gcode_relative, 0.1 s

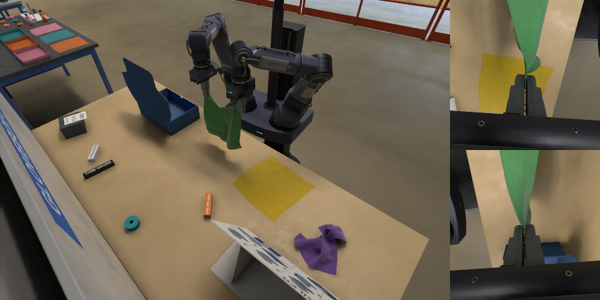R 439 -53 1088, 0 0 -100, 100 -7 0, 2. L 450 147 1088, 0 0 -100, -100 7 0, 2. Base. Camera 1095 649 1675, -52 -49 -70, -64 77 -6

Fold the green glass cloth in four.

T1 G91 G1 X8.2 Y-0.1 Z-1.1 A0.1 B-0.2 C-0.2 S5.1
T2 G91 G1 X8.3 Y0.4 Z-1.0 A0.0 B0.0 C0.0 S0.0
